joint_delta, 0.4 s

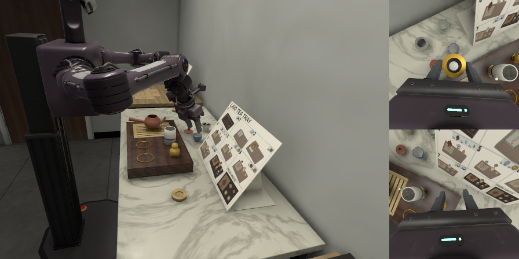R joints 109 68 -100 121 -70 1 -67, 492 -226 204, 36 21 -91, 51 -86 0, 44. L joints 82 43 -77 115 -73 -22 -57, 518 62 173, 45 -28 -85, -55 -84 -1, 57. Torso joints 680. Base. Camera 238 -1038 596, 27 86 -43, 96 -27 7

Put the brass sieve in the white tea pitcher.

R499500499500502499499500 L609391412548513531617490 T501 B500500500
